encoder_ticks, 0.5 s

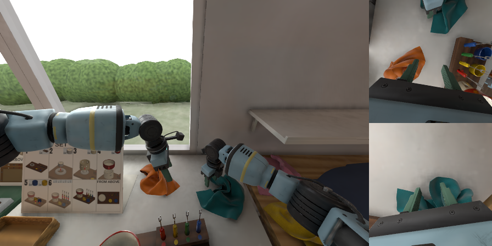R joints 90 18 -72 65 65 -89 6, 598 -133 24, 0 -1 -100, 61 -79 0, 48. L joints 131 24 -112 92 111 -62 -23, 527 61 180, 2 -24 -97, -99 -11 1, 58. Torso joints 430. Base. Head 0 29. Camera 193 0 576, 88 0 -48, 0 -100 0
3075,2249,1224,2787,2790,1032,2119,48,3535,2326,776,3097,3312,1339,1788,58,430,0,0,2048,2048,2373

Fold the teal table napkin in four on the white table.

3065,2246,1222,2780,2783,1045,2117,48,3535,2326,776,3097,3312,1339,1788,58,430,0,0,2048,2047,2374
